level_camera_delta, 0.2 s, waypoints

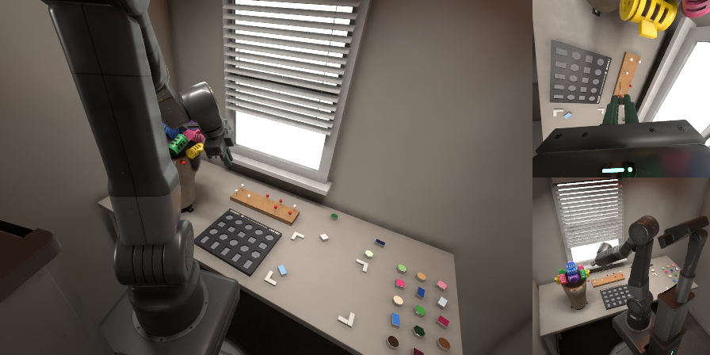R -94 403 688, 24 91 34, 10 -37 93, 10. Base. Camera 672, 4 56 83, 100 -6 0

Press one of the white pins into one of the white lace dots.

R431478463506538537490 B500500500
